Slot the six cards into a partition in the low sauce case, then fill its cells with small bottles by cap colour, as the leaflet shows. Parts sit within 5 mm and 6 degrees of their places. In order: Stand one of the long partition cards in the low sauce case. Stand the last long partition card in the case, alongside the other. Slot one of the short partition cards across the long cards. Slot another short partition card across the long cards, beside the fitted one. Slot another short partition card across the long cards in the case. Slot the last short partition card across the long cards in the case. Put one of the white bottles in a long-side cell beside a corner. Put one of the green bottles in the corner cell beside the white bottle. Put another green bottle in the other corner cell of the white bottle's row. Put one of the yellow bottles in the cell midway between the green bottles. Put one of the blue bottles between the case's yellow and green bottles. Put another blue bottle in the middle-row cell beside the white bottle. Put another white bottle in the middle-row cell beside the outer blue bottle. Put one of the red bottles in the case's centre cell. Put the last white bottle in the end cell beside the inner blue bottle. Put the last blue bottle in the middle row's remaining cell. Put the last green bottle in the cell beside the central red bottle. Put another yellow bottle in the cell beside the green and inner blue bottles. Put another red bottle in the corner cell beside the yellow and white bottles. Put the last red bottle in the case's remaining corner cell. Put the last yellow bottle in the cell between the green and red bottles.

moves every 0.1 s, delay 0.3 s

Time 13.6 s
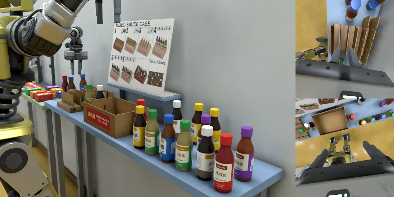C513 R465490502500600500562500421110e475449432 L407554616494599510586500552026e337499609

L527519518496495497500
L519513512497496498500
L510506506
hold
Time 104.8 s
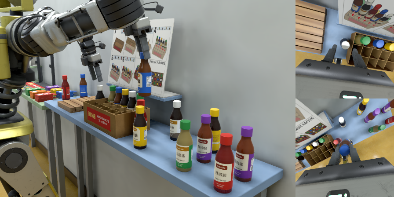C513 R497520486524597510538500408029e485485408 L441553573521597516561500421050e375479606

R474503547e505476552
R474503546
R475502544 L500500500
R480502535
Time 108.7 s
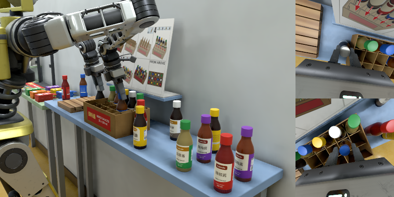C513 R475564525524596510539500408042e496483463 L444565574521597516561500421029e380485606

R507473488500504500500 L500451498
R515477478500506500508 L499445496e488474494
R522483466500507500500 L498445494e488474493
R526489458500508500500 L497455491e492479493
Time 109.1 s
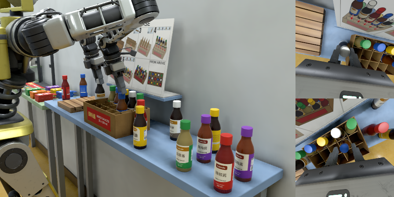C513 R475556524524597510537500407042e496480460 L444554574520597516561500421029e377481606

R528494456500509500500 L496470486
R529497456499509500500 L502481478
R528499455499509500500e489513447 L513485469
R529501455500509499500e485516449 L524485462
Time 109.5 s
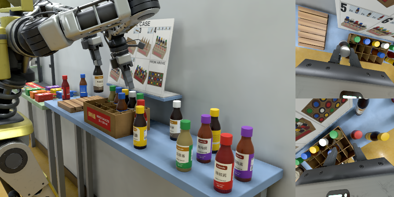C513 R485549508525596508526501404050e495478441 L442533570520597516561500421029e373471603

R529502455500508499500 L531484460
R528503455499508500500 L529485466
R528503456499509500500 L523489475
R528502457500509500500 L514493485
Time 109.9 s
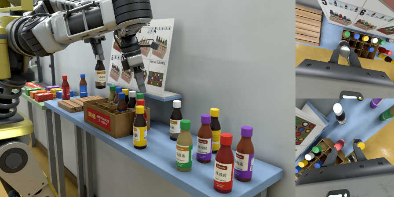C513 R497549489526596505513501401050e490485418 L449527556520597516561500421029e382465597

R528501456500509500500 L505497494
R528502455499509499500 L501498499
R528502456499508499500
R529502456499508500500
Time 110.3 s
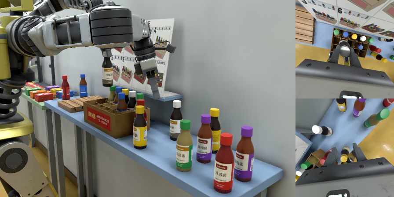C513 R509550469526597501500501400050e480496400 L458523547520597516561500421029e394462588

R529502455499509500500e483517488
R528503456500509500500 Le499497498
R528502457500509500500
R528502456499509499500
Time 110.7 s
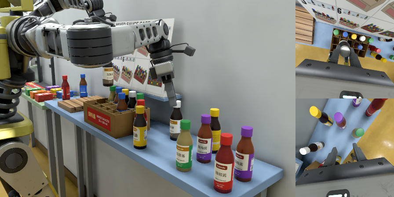C513 R521551449526597497488500401050e471505391 L458523547521597516561500421029e394462587

R528503455499508499500
R528502456500508500500e498503499
R528502457500509500500e501502501
R524502463499507499500
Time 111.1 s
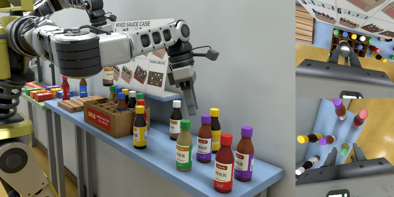C513 R533552430525597494475500403050e465510387 L458523547521597516561500421029e394461587

R517501473499505499500
R510500485500503500500
R505499494500502500500
hold
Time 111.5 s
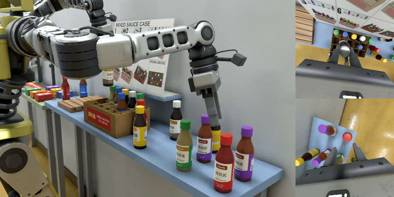C513 R544554412524597491464500407050e466510387 L458523547521597516561500421029e394461587

hold
hold
L500510500
L501522500
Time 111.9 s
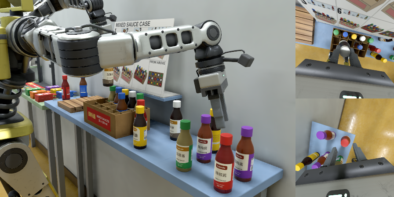C513 R546553410524597490462500408050e466509388 L458523547521597516561500421029e394461587

L501532500
L500534499
L499530500
L500524500e506507500
